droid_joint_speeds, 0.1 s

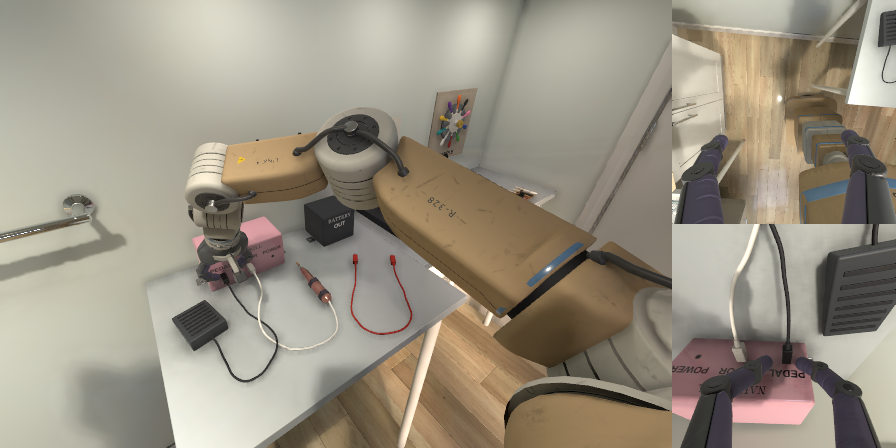R joints 109 8 -121 60 -58 4 63, 620 -201 65, 45 -5 -89, 11 99 0, 26, tips 0 -21 146, 0 21 147. L joints 165 12 -141 86 -80 69 -133, 359 254 333, 0 0 -100, 0 -100 0, 126, tips 0 75 146, 0 -74 147. Torso joints 399. Base. Head -42 32. Camera 100 -60 490, 63 -57 -53, -67 -74 0

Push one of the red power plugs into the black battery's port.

[0.22, 0.61, 0.16, 0.88, -0.27, -0.34, 0.40, 0.80, 0.000, 0.000, 0.000, 0.000, 0.000, 0.000, 0.00, 0.00, 0.00, 0.00, 0.00, 0.00, 0.00, 0.00, 0.000, 0.000, 0.000, 0.000, 0.000, 0.000, 0.000, 0.000, 0.000, 0.00, 0.00, 0.00]
